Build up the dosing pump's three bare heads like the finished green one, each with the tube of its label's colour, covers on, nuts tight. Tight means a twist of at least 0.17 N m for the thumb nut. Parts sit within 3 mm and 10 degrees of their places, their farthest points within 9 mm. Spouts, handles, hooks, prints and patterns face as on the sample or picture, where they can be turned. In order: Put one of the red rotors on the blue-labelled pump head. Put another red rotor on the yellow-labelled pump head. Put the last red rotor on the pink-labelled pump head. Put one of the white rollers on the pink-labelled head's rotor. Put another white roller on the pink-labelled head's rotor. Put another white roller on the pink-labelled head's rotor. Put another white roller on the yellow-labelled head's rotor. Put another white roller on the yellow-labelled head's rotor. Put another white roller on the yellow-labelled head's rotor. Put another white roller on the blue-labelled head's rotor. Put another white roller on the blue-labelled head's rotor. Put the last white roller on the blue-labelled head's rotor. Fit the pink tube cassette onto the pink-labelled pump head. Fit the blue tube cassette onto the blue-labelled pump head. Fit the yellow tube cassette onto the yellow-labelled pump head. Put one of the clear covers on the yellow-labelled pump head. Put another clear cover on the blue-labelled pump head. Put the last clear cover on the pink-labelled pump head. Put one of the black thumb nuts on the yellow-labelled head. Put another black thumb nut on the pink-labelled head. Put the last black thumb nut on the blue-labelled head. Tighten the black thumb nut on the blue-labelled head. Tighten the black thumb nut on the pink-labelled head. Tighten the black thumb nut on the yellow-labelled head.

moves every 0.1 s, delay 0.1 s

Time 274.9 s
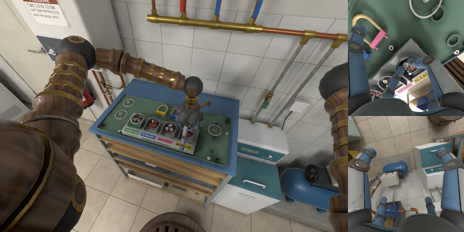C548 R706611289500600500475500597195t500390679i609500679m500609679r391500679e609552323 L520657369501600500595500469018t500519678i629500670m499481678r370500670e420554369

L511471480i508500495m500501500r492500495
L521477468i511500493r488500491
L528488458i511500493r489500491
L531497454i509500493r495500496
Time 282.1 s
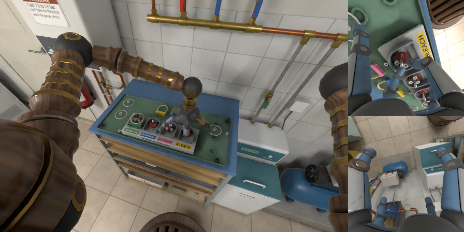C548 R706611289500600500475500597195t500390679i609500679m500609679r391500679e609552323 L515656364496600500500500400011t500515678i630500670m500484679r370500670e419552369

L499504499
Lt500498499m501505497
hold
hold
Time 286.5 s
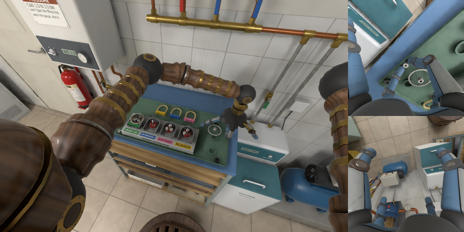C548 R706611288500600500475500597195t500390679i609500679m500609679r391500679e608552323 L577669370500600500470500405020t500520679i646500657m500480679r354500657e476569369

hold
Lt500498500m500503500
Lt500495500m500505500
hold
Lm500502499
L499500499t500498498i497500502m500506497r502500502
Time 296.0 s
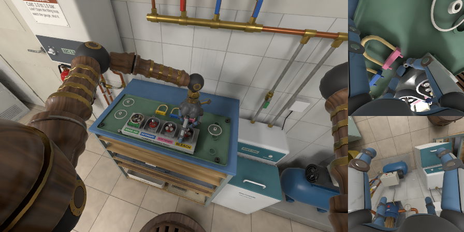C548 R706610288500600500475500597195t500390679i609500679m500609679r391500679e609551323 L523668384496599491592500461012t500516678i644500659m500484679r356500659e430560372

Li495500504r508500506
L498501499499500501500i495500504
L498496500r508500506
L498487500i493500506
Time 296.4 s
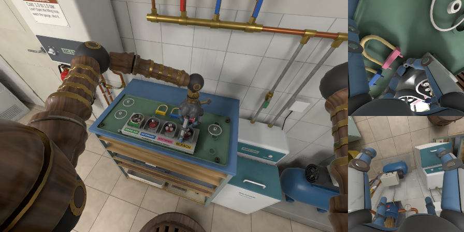C548 R706610289500600500475500597195t500390679i609500679m500609679r391500679e609551323 L523668384496600491592500461011t500516678i642500661m500485679r359500662e430560372

L493475500r508500506
L484463500r508500505
L470462499500498500500i499500500
L457469500500497500500
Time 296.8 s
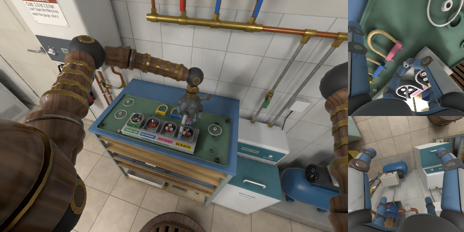C548 R706610288500600500475500597195t500390679i609500679m500609679r391500679e609551323 L520659383496599490592500461011t500516678i636500666m500485679r368500668e426553370

L447481500499497500500
L443491500499498500500i496500503
L443497500499498500500i494500504
L445499500499497501500
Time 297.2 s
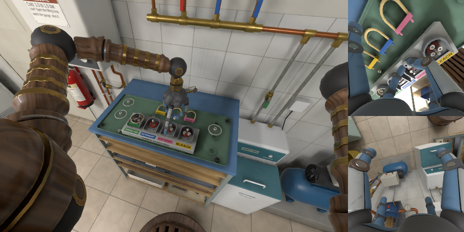C548 R706610288500600500475500597195t500390679i609500679m500609679r391500679e609551323 L499649384497599491594500465011t500516678i635500666m500485679r371500670e406545364

L451499500500497501500
L459499500
L470499499500499500500
L481500499
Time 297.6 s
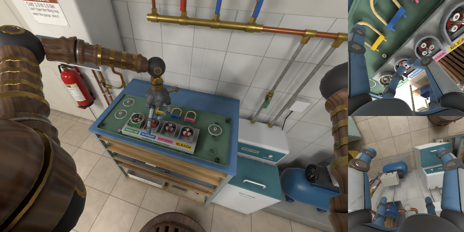C548 R706610289500600500475500597195t500390679i609500679m500609679r391500679e609551323 L478649384497599490595500468011t500516678i629500670m500485679r371500670e389543354

L490500499
hold
L500499499500500501500
hold
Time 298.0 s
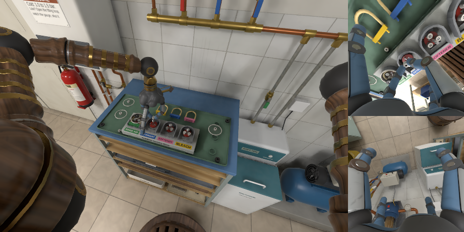C548 R706610289500600500475500597195t500390679i609500679m500609679r391500679e609551323 L473649384497599490595500469011t500516678i629500670m500485679r371500670e385543351

hold
hold
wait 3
L501499499
hold
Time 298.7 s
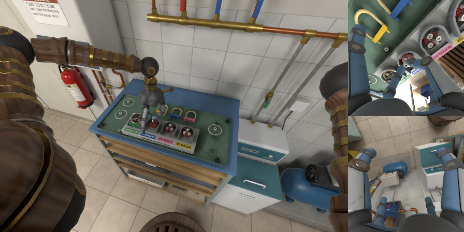C548 R706610289500600500475500597195t500390679i609500679m500609679r391500679e609551323 L473649384496599490595500469011t500516678i629500670m500485679r371500670e385542352

hold
hold
L499506499
L499512499
L500512499
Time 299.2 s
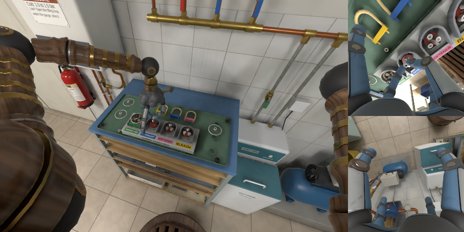C548 R706610289500600500475500597195t500390679i609500679m500609679r391500679e609551323 L473650384496599490595500469011t500516678i629500670m500485679r371500670e385543352

L500509499
L499507499
L499506499
L500506499
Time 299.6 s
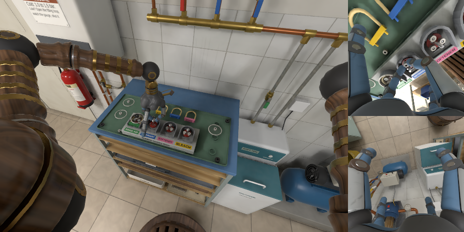C548 R706610289500600500475500597195t500390679i609500679m500609679r391500679e609551323 L473655384496599490595500468011t500516678i629500670m500485679r371500670e386546353

L500506499
L500504499
hold
L499500499
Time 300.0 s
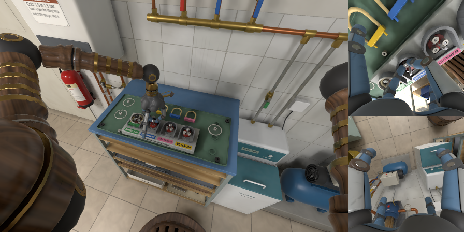C548 R706610289500600500475500597195t500390679i609500679m500609679r391500679e609551323 L473657384496599490595500469011t500516679i629500670m500485679r371500670e386547354

hold
hold
Lt500496498m501503498
Lt500498499m500502499
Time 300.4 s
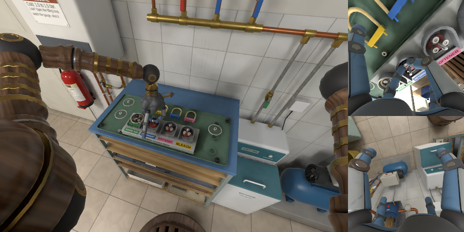C548 R706610289500600500475500597195t500390679i609500679m500609679r391500679e609551323 L473658384496599490595500469011t500516679i629500670m500485678r371500670e386547354

Lt500500499m500500501
Lt500501500m500499500
Lt500501500m500498500
Lt500502500m500497500
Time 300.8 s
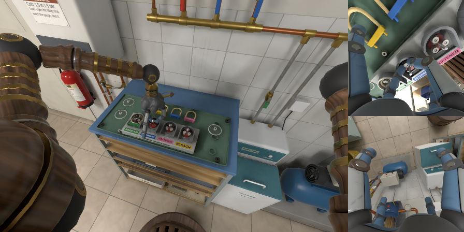C548 R706610289500600500475500597195t500390679i609500679m500609679r391500679e609551323 L473658384496599490595500469012t500517679i629500670m499485679r371500670e386547354

Lt500503500m500496500
Lt500503500m500495501
Lt500503500m501494501
L500496500t500503501m501494502
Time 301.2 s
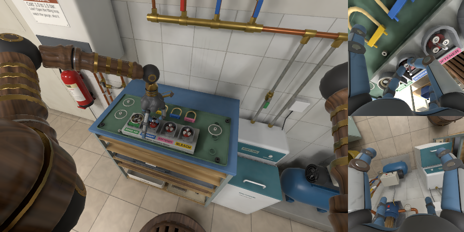C548 R706610289500600500475500597195t500390679i609500679m500609679r391500679e609551323 L473658384496599490595500469014t500518678i629500670m499485677r371500670e386547354

L500489500t500504501m501494502
L498482506t500503501m501495502
L495476517t500501501i502500499m500498501r498500499
L491482528500501500500t500498500i509500494m500501500r491500494
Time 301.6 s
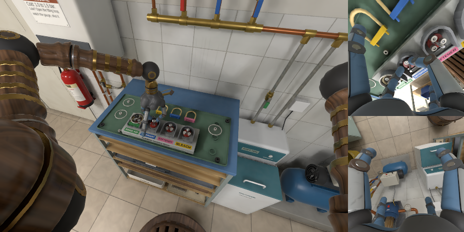C548 R706610289500600500475500597195t500390679i609500679m500609679r391500679e609551323 L473653386496599490595500469023t500522679i629500670m500479679r371500670e386545353

L489499536500502500500t500498500i512500491r488500492
L490515532500502500500i512500491r488500491
L494524519500502500500i508500493r491500493
L498523507i505500496
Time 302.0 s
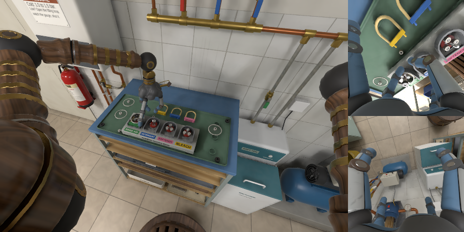C548 R706610289500600500475500597195t500390679i609500679m500609679r391500679e609551323 L469652400496599490594500467021t500520679i640500662m500480679r360500663e387547354

L499516501r497500497
L499508498i502500498
Lr499500499
L500500499
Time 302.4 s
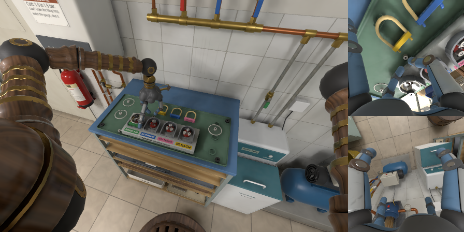C548 R706610288500600500475500597195t500390679i609500679m500609679r391500679e609551323 L468660401496599490594500465021t500520679i645500658m500480679r355500658e388551355

hold
hold
hold
L501505499
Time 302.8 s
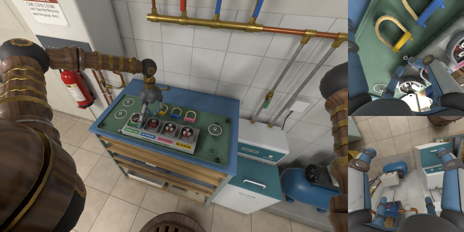C548 R706610289500600500475500597195t500390679i609500679m500609679r391500679e609551323 L468660401496599490594500465021t500520679i646500657m500480679r354500658e389552355

L502511500
L502515500
L501515500
L500513499
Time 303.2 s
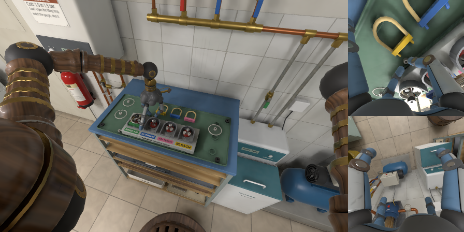C548 R706610289500600500475500597195t500390679i609500679m500609679r391500679e609551323 L469665402496599490594500465021t500520679i646500657m500480679r354500658e390554356

L500509499
L500504499
hold
Li499500501r503500503
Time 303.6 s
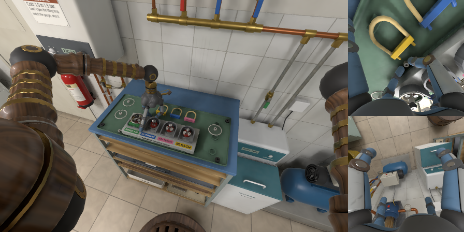C548 R706610289500600500475500597195t500390679i609500679m500609679r391500679e609551323 L469668402496599489594500465021t500520679i646500657m500480679r352500655e390557357

L500500499
Lt500497500i500500501m500502500
Lt500495500m500505500r503500503
Lt500495500
Lt500496500m500505500r503500502
Lt500497498i499500501m500505497r504501504
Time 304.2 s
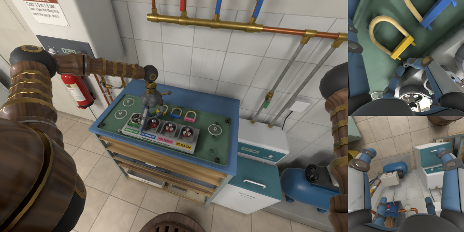C548 R706610289500600500475500597195t500390679i609500679m500609679r391500679e609551323 L469668402496599490594500465013t500516679i646500658m500483679r351499655e390557357

Lt500496498i496500504m500505497r507501507
Lt500495498i494500505m500506497
Lt500495498i493500506
L500499499i493500506r508500507
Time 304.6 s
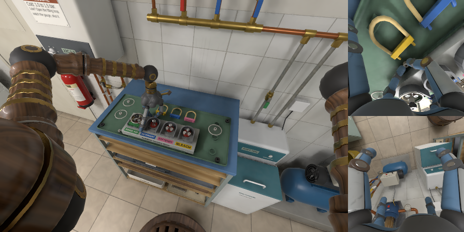C548 R706610289500600500475500597195t500390679i609500679m500609679r391500679e609551323 L469668402496599490594500465011t500515679i645500659m500484679r352500656e390557357

L500493499i492500506
L500485499
L500475499501504500500r508501506
L500468497500510500500t500497498i495500504r508501506
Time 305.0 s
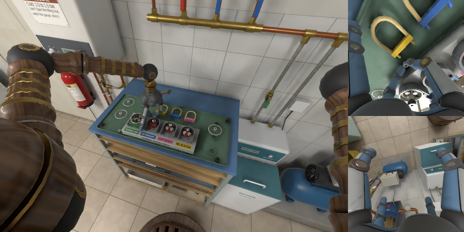C548 R706610289500600500475500597195t500390679i609500679m500609679r391500679e609551323 L469665402496599490594500465011t500514679i636500665m500484679r357499661e390555357

L500466495500517500500i495500504r508500506
L500467495500524500500i496500503r507500505
L500469493500527500500t500496498i500500499
L500470490499527500500i501500499m500506497r503500502
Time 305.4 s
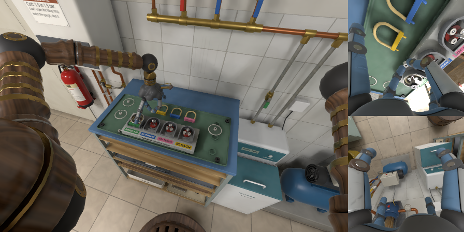C548 R706610288500600500475500597195t500390679i609500679m500609679r391500679e609551323 L469651401494600492582500443011t500515679i632500669m500484679r367500668e388546355

L499473484499527500500i499500500r502500501
L500477479500527500500i497500502
L499486474500527500500
L499495470500527500500
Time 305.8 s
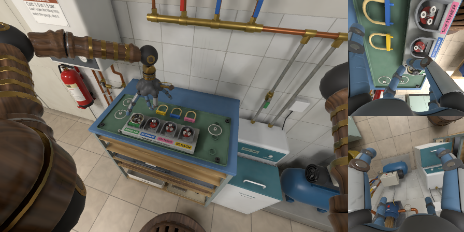C548 R706610289500600500475500597195t500390679i609500679m500609679r391500679e609551323 L469640395492600495552500414011t500515679i631500669m500484679r370500670e386539351

L499505470500527501500
L499512473499527501500
L500519480499524500500
L500522488500520500500
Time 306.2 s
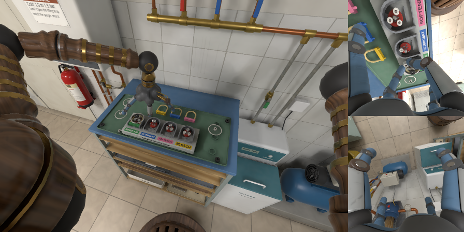C548 R706610289500600500475500597195t500390679i609500679m500609679r391500679e609551323 L468641383489599499512501401011t500515679i629500670m500484679r370500670e382538349

L500518494500512500500
L500511497
hold
L499501499i501500499r499500500
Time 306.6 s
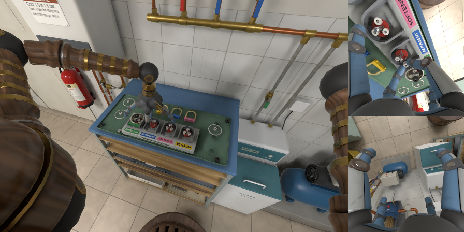C548 R706610289500600500475500597195t500390679i609500679m500609679r391500679e609551323 L469649380490599501493500400011t500515679i629500670m500484679r370500670e382543350

L499500499500500500500
hold
L500499499
Li501500499r499500499
hold
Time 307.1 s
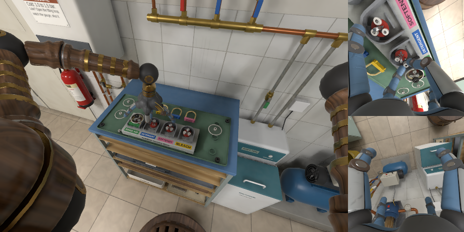C548 R706610289500600500475500597195t500390679i609500679m500609679r391500679e609551323 L468649380490599501493500400011t500515679i630500669m500484679r369500669e382543350

hold
L499505499
L499510499
L500511499
L500509500
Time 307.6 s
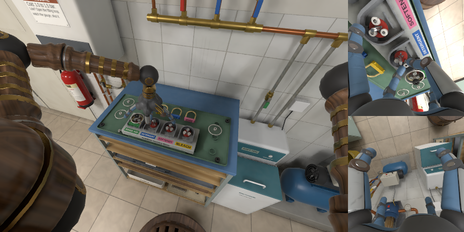C548 R706610289500600500475500597195t500390679i609500679m500609679r391500679e609551323 L468652380489599501493500400011t500515679i631500668m500484679r368500669e382544350

L500507499
L500506499
L500505499
L499505499
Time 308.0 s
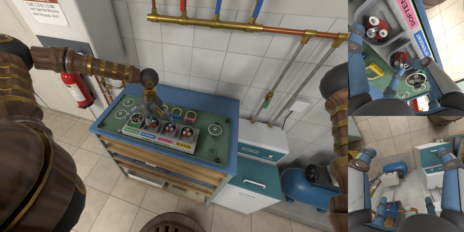C548 R706610289500600500475500597195t500390679i609500679m500609679r391500679e609551323 L468655380490600501493500400011t500515679i631500668m500484679r368500669e382547351

hold
L500503499
hold
hold
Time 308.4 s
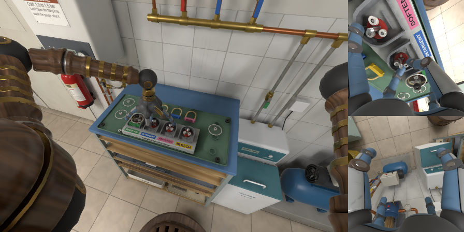C548 R706610289500600500475500597195t500390679i609500679m500609679r391500679e609551323 L468656380492600501493500400011t500515679i632500668m500484679r368500669e381548350

L501496499i498500502r502500501
L501490499
L500484499
L499483499
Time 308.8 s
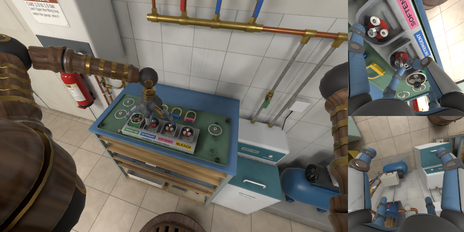C548 R706610289500600500475500597195t500390679i609500679m500609679r391500679e609551323 L468653380491600501493500400011t500515679i630500669m500484679r370500670e382546350

L499486499t500497499i501500500r499500499
L500491499
L500496499
Lt500496498i501500499r499500500
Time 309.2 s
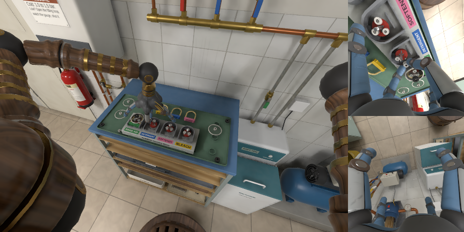C548 R706610289500600500475500597195t500390679i609500679m500609679r391500679e609551323 L468649380490599501493500400011t500515679i632500669m500485679r370500669e382542350

hold
hold
hold
L499507498
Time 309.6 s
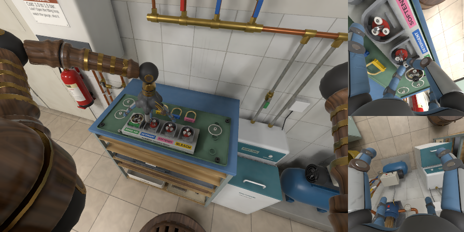C548 R706610289500600500475500597195t500390679i609500679m500609679r391500679e609551323 L468649380490599501493500400011t500515679i632500668m500485679r369500669e382542349

L498513499e500515504
L499513499e500515504
L499510499e503509504
L500507499
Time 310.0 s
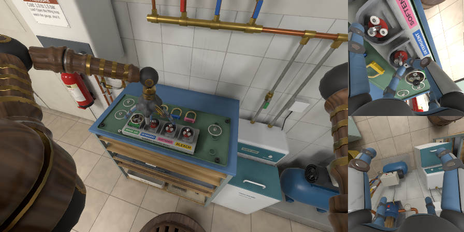C548 R706610289500600500475500597195t500390679i609500679m500609679r391500679e609552323 L468654380490599501493500400011t500515679i632500668m500485679r369500669e382547350

L500505499
L500505499
L500505499
L500504499
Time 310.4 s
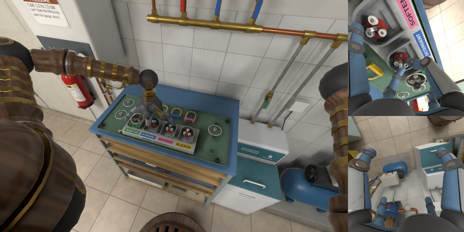C548 R706610289500600500475500597195t500390679i609500679m500609679r391500679e609552323 L468656380491600501493500400011t500515679i633500668m500485679r369500669e381549351

L500503499499500502500
hold
Li498500501
L500501499t500495497i497500502r501500500
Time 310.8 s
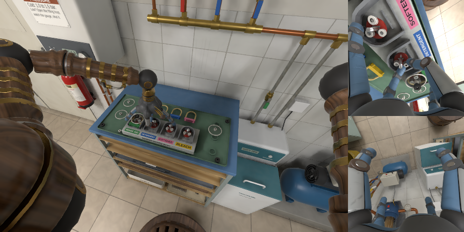C548 R706611289500600500475500597195t500390679i609500679m500609679r391500679e609552323 L468657380492600500492499400011t500515679i633500668m500485679r369500669e381549350

L500496499
L500490499
L500485499t500496498i498500501r501500501
L500483499r500500501
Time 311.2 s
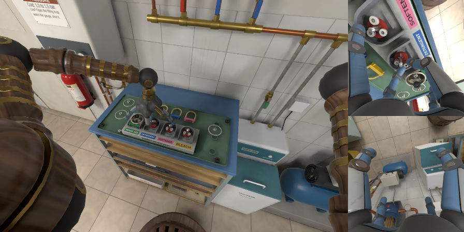C548 R706610289500600500475500597195t500390679i609500679m500609679r391500679e609552323 L468654380490600500493499400011t500515679i630500669m500484679r370500669e381548350

L500486498i501500500r499500500
L500491499
L499496499
Li502500499r499500499
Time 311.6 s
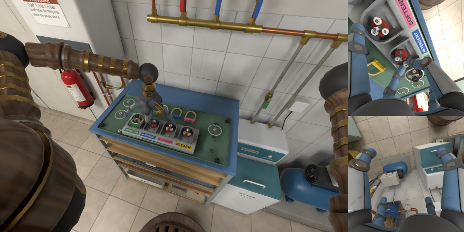C548 R706610289500600500475500597195t500390679i609500679m500609679r391500679e609552323 L468649380489599500493499400011t500515679i632500669m500484679r369500669e382544350

Li503500497
Li504500497
Li504500497
hold
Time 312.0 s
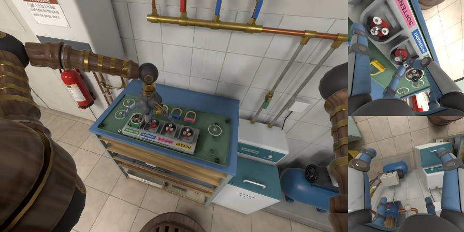C548 R706610289500600500475500597195t500390679i609500679m500609679r391500679e609552323 L468649380489599500493499400011t500515679i632500669m500484679r369500669e382544350

hold
L500506499501500500500
L500513499
L500513499
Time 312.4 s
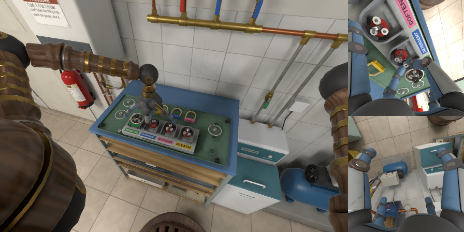C548 R706610289500600500475500597195t500390679i609500679m500609679r391500679e609552323 L468652380489599501493500400011t500515679i638500665m500484679r368500669e382545350

L500509500
L500507499
L500506499
L500505499
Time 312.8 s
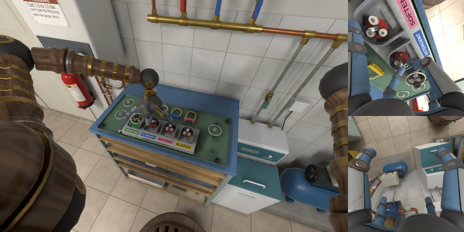C548 R706610289500600500475500597195t500390679i609500679m500609679r391500679e609552323 L468656380489599501493500400011t500515679i638500665m500484679r368500669e382547351

L499504499
L499504499
hold
hold
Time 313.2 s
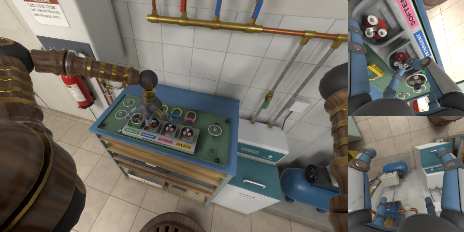C548 R706610289500600500475500597195t500390679i609500679m500609679r391500679e609552323 L468657380491600501493500400011t500515679i639500664m500484679r368500669e381549350

hold
L500499499500500500500i498500502r501500501
hold
Lr502500501
